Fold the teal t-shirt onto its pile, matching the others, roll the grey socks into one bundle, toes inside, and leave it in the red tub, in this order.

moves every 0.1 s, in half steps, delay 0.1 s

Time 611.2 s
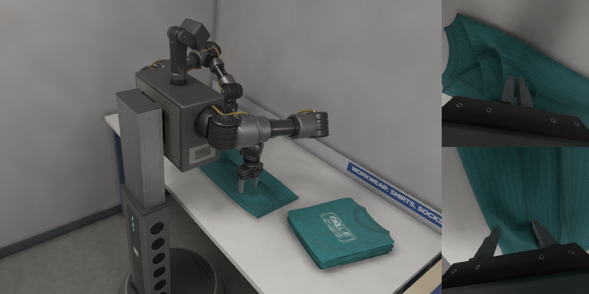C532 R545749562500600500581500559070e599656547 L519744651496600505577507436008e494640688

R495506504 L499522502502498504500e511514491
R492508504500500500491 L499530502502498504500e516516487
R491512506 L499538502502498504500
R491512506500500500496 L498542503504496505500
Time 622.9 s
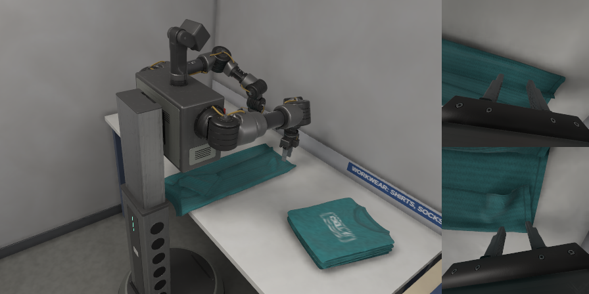C532 R598747624500600500562500578043e586655568 L554742653494600495578508562045e507641676

R510510510500528500497 L577532544507504493496
R509512509500526500500 L571532538506504495500
R508510506500522500500 L560528532503502495500
R505508503500516500500 L546522522503502495500
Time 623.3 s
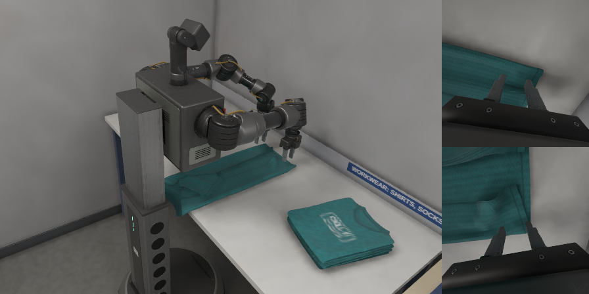C532 R600750626500600500577500564040e584658571 L569748662498600499580502560041e514648666

R503504502500510500500 L528516512
L511508505
hold
L500500500
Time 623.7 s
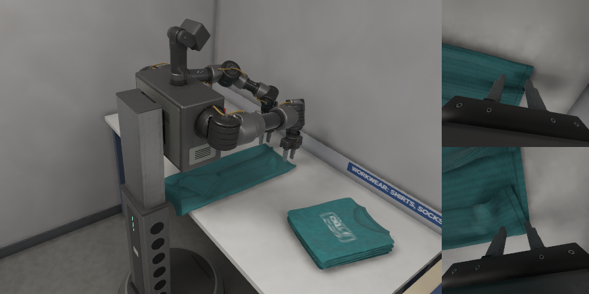C532 R601750626500600500581500559040e582659573 L574750664500600500581500559041e518653659

hold
R500500500
R500502500 L500502500
R500506500 L502506501
R500516500 L502516501e500526493
R502526501 L503526502e502536487
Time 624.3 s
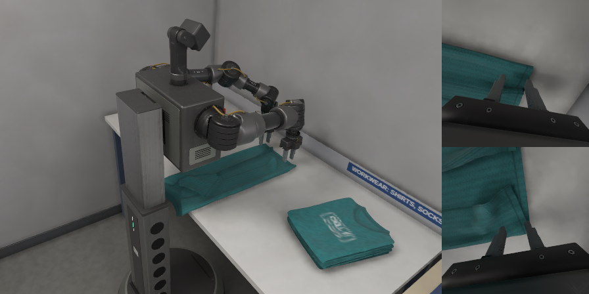C532 R601751626500600500581500559040e582660573 L574751665500600500581500559041e518653659

R502532501 L503532502
R500534503 L505534503
R500528500 L504528501
R500518500 L503520502
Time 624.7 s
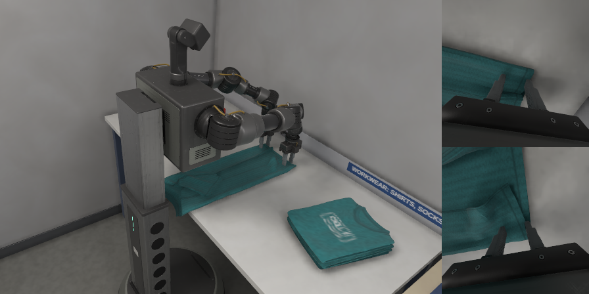C532 R601757627499600500581501559040e579664575 L575757665500600500581500559041e519661656

R500510500 L503510500500500500497
L500506500500500500496
L500506500500500500509
hold
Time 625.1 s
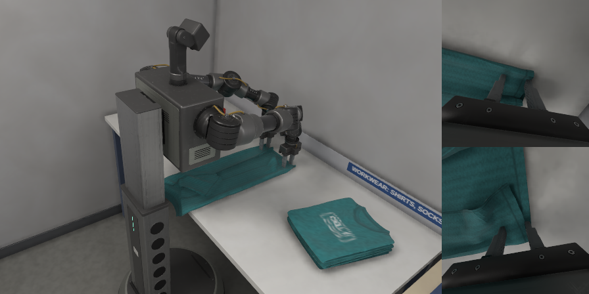C532 R601759626500600500581500559040e578666576 L575759665500600500581500559037e520663653

hold
hold
hold
R498504499500500500494 L497506500500500500493
R497504498500500500490 L496506499500500500490
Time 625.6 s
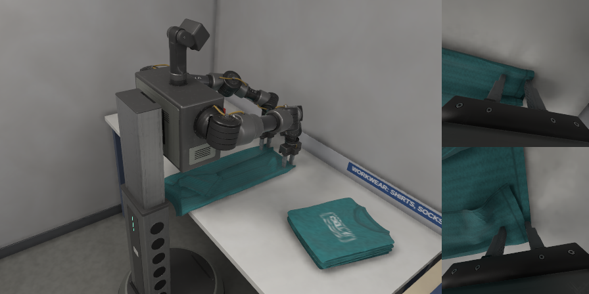C532 R601759626500600500581500559040e578666575 L576759665500600500581500559040e520663653

R497504498 L495506497
R497504498500500500491 L495506497499500502490
R495504497 L495506497499500502490
R495504497500500500495 L495506497500500500495
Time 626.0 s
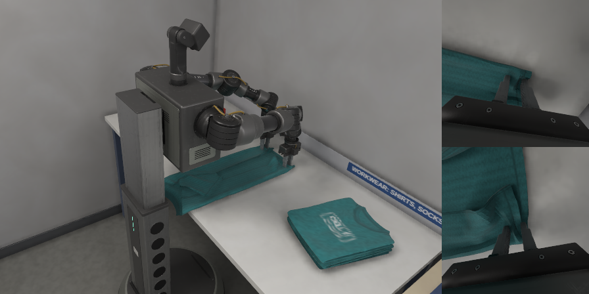C532 R600759626500600500581500559021e579666574 L575759665500600500581500559021e519662655

R495504497 L493506495
R495504497499500502494 L493506495499500502494
R495504497
R495504497500500500496 L495506497499500502496
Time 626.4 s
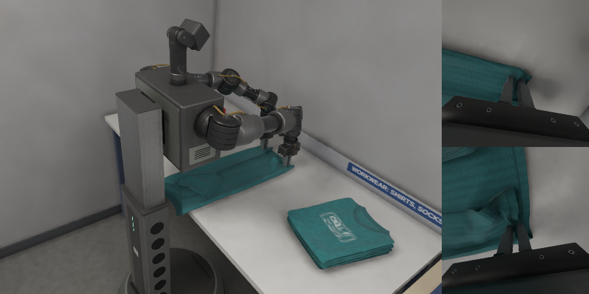C532 R599759625500600500581500559011e581665573 L574759664500600500581500559011e519662657

R495504497 L493506495
R495504497500500500495 L492506497
R495504497 L493504495
R495504497
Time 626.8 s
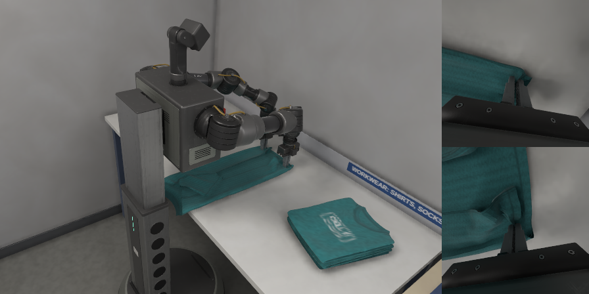C532 R598759625501600500581499559002e582665572 L573759664500600500581500559006e518661658

L497506498
hold
hold
R503504500501500498510 L499504502502500497505
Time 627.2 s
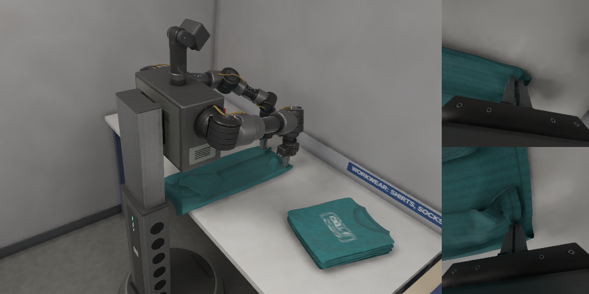C532 R598759625501600500581499559002e582665571 L573759663500600500581500559006e518661658

R505504503503500495517 L502504504505500493514
R507502505503500495500 L505504506
R508502506502500497511 L508502506502500497511
R511504508 L510502507
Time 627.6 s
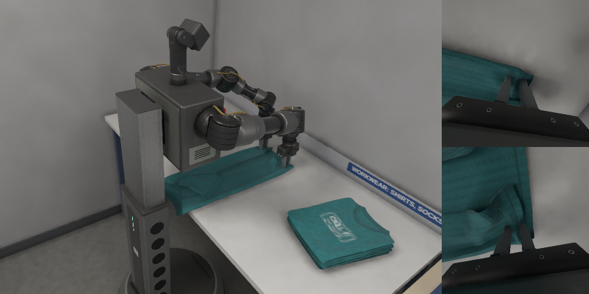C532 R599759625503600502581496559019e583665570 L573759664503600502581496559020e517660660

R511504508500500500511 L510504507500500500510
R511504508499500502500 L510504507499500502500
R511504508498500503511 L508504506499500502509
R513504506 L509506509498500503500
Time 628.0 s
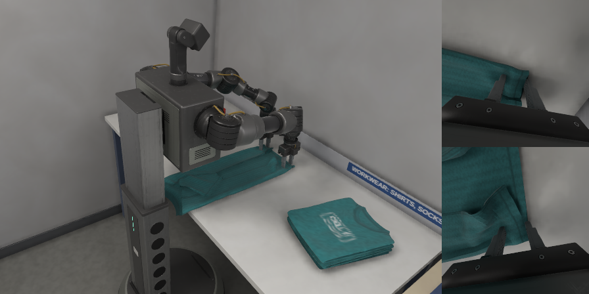C532 R601759627503600502581496559041e581665572 L575759665503600502580496559039e518661658

R509508504498500503506 L507508507497500505506
R510516500493502507500e447518544 L503512510494500508500e517532448
R509510504493500507500e427528556 L507508505494500508500e518542437
R509506511497500505500e442528540 L509504504497500505500
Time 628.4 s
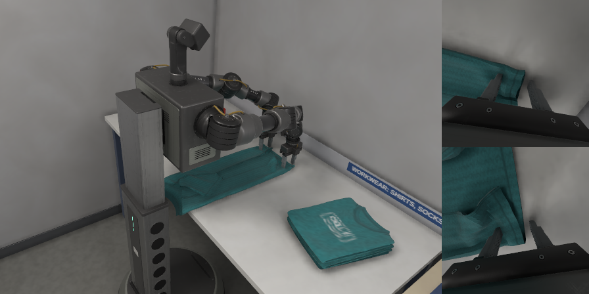C532 R602760627499600499581501559058e574667579 L576759667499600499580501559054e521665650

R508506510497500505500 L509504501498500503500
R503504502
hold
R503504500500500500500
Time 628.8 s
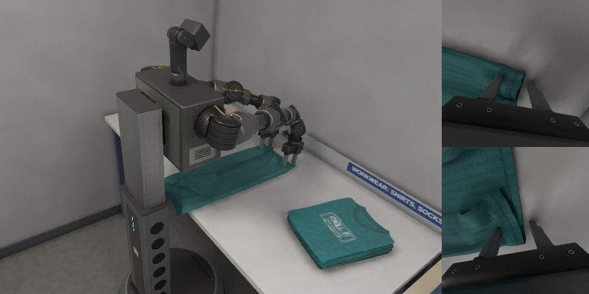C532 R603760629495600496581507559058e566671585 L578760667496600497580505559054e522670643

hold
hold
hold
R498504496500500500495e508494496 L497504498500500500495
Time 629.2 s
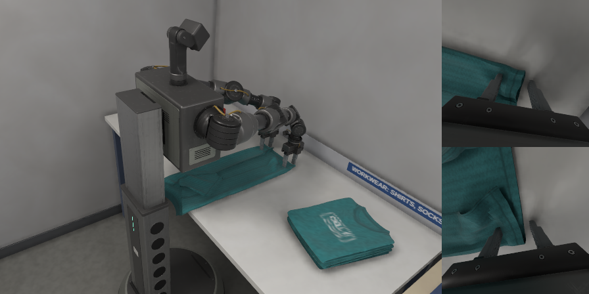C532 R603760629495600496581507559058e566671585 L577760667496600497580505559054e522670643

R495504494500500500489e515488493 L492502494500500500489
R492504494e515490493 L490502493
R490504493499500502482e510496497 L491502491500500500493
R490504493498500503500e505498496 L490502493499500502500
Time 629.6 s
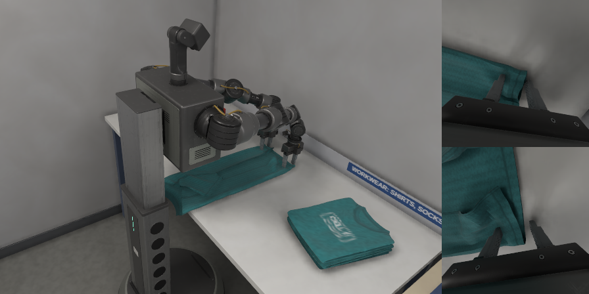C532 R603760628495600496581506559058e568669584 L576760666496600497580505559043e522668645

R490504493498500503476 L492502494498500503494
R490504493498500503500 L492502494
R493504495498500503490 L493504495498500503494
R493504495 L495502497
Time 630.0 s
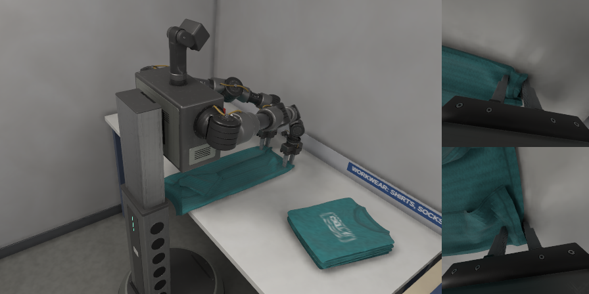C532 R601760627493600495580508559034e569668583 L574759664495600496580507559030e522667647

R495504497499500502495 L495502497499500502494
R495504494 L495502497499500502500
R495504494499500502493 L493502495499500502493
R495504494 L493502495
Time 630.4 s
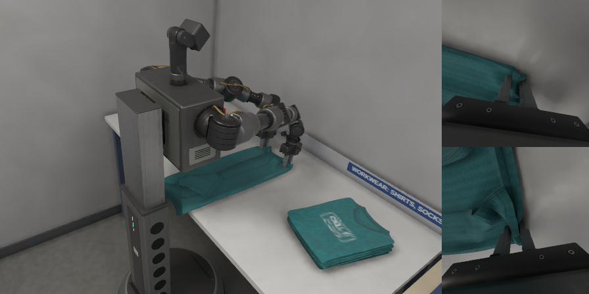C532 R600760626492599494580510559020e570667582 L573759664493600495580509559018e522667647

R493504495499500502493 L493504495499500502495
R493504495500500500500 L494504498500500500500
R495506497501500498500 L496504499502500497500
R498506496502500497500 L498502499502500497500
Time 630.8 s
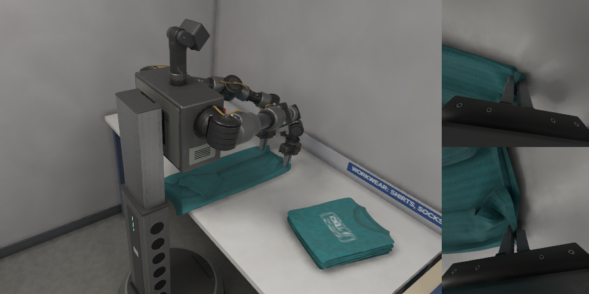C532 R598759625491599494580511559007e572666581 L572759663493600494580509559008e521666649

R498504499502500497500 L500502500502500497500
hold
hold
hold
